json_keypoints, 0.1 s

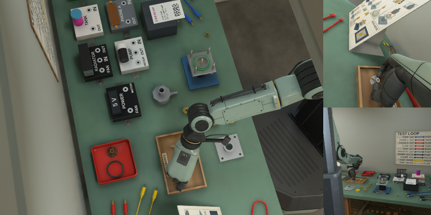R 609 -83 13, 0 0 -100, 87 50 0, 7, tips 22 36 129, 24 72 131, 8 53 80, -14 50 71. Base. Camera 881 160 1591, -20 -29 -94, -83 56 1
{"arm": {"points": [609.0, -83.5, 132.5, 597.3, -90.2, 12.5, 620.7, -76.8, 12.5], "thumb": [22.3, 36.1, 129.1], "index": [24.2, 71.7, 131.2], "middle": [8.1, 52.8, 80.0], "ring": [-13.7, 49.8, 71.2]}, "base": [0.0, 0.0, 0.000]}

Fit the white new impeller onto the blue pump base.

{"arm": {"points": [609.7, -83.8, 134.6, 601.0, -88.8, 14.6, 618.3, -78.8, 14.6], "thumb": [22.4, 38.8, 127.3], "index": [24.9, 67.3, 129.3], "middle": [8.1, 52.0, 80.6], "ring": [-13.7, 49.6, 72.0]}}
